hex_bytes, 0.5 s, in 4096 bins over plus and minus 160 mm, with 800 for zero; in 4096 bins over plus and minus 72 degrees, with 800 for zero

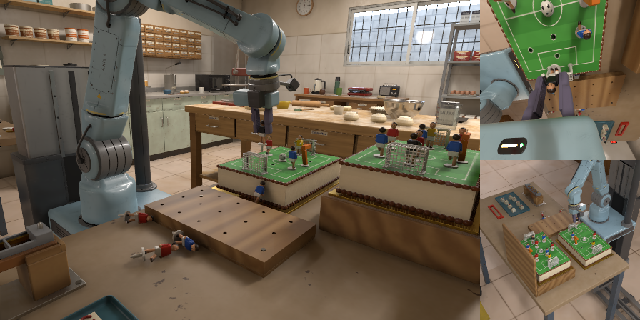R 63 120 713, 10 99 13, 78 0 -62, 21. Base. Camera 286, 0 27 96, 100 -1 0

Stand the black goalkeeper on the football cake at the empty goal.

80880C97B7FC805832D0A800800800
